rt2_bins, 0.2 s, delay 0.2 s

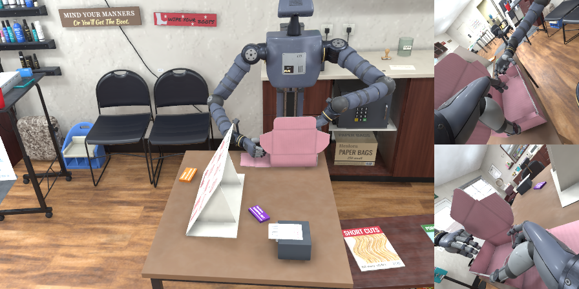R 516 -128 869, -5 100 -7, 100 5 -4, 65, tips 18 -10 123, 16 96 126, 6 43 75, -10 40 67, -22 39 60. L 507 48 900, 1 -14 -99, -10 99 -14, 85, tips 15 3 124, 24 -97 125, 6 -97 126, -10 -41 68, -22 -39 59. Base. Camera 2164 -157 1828, -86 -12 -49, -10 99 -6

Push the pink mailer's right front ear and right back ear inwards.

0 128 128 128 128 128 128 91 128 128 128 128 128 128 128 128 128 128 128 128 128 128 128 129 115 113 139 129 143 29 128 128 128 128 128 128 128 128 128 128 129 127 128 128 128 128 128 128
